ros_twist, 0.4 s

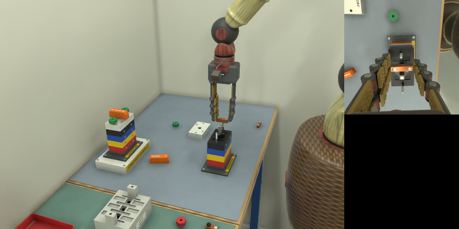R 421 -24 177, 0 1 -100, -100 8 0, 38. Camera 243 1006 705, 29 -84 -45, -95 -30 -5

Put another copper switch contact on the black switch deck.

twist: {linear: {x: 0.001, y: 0.002, z: -0.072}, angular: {x: 0.00, y: 0.01, z: -0.02}}
gripper: {position: 0.029}
